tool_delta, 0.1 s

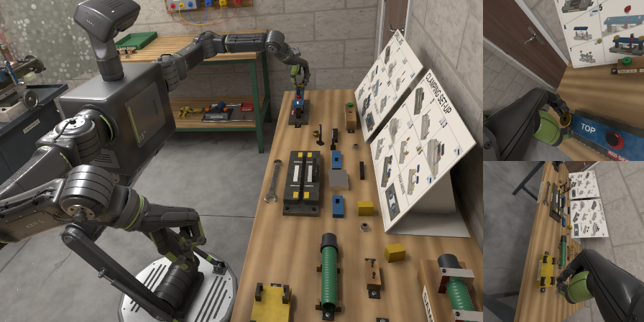R -150 502 465, 27 91 -30, 69 4 73, 0, tips 14 37 123, 18 48 125, 6 44 68, -10 41 60, -22 40 55. L 171 603 1465, 0 100 -1, -82 -1 -57, 26, tips 16 -27 124, 24 -68 125, 6 -68 126, -9 -40 62, -21 -39 56. Base. Camera 703, -6 54 84, 99 12 0

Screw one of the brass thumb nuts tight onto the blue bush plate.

R500500501500500500500t501503499i500502500m500500500r500500500l501500501 L501499500501499466496t500496499i500503500m500501500r499500504l500500503 B500500500
